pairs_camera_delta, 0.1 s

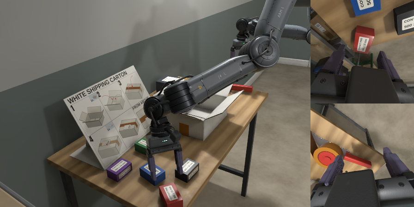R 505 -255 1582, 5 90 44, 98 -13 14, 94. L 36 215 835, 13 98 12, 95 -16 25, 76. Camera 659, -5 -90 -44

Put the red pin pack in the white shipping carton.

R: position x=+0 y=+0 z=+0 rotation rx=+0.1 ry=-0.1 rz=-0.1 | L: position x=+2 y=+7 z=-5 rotation rx=-0.5 ry=+0.9 rz=-0.4
